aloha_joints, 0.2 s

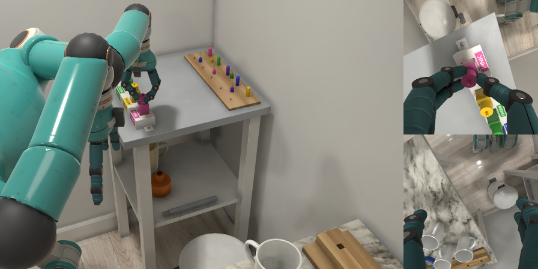R joints 134 81 -58 126 130 -106 -6, 331 -184 241, 0 0 -100, 0 100 0, 126, tips 0 -75 146, 12 74 147, -12 74 147. L joints 151 -17 112 139 -107 -85 -90, 344 302 90, 0 0 -100, -100 3 0, 13, tips 0 15 145, 12 -13 146, -12 -16 146. Torso joints 362. Base. Camera 504 -875 847, 1 80 -60, 100 0 2
[2.637, -0.303, 1.950, 2.425, -1.871, -1.478, -1.565, 0.10, 0.000, 0.015, 0.145, 0.012, -0.013, 0.146, -0.012, -0.016, 0.146, 2.343, 1.417, -1.006, 2.205, 2.275, -1.847, -0.097, 1.00, 0.000, -0.075, 0.146, 0.012, 0.074, 0.147, -0.012, 0.074, 0.147, 0.362, 0.000, 0.000, 0.000]

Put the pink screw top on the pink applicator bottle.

[2.667, -0.292, 1.982, 2.423, -1.881, -1.450, -1.973, 0.00, 0.000, 0.007, 0.141, 0.012, -0.007, 0.144, -0.012, -0.009, 0.143, 2.343, 1.417, -1.006, 2.205, 2.275, -1.847, -0.097, 1.00, 0.000, -0.075, 0.146, 0.012, 0.074, 0.147, -0.012, 0.074, 0.147, 0.362, 0.000, 0.000, 0.000]
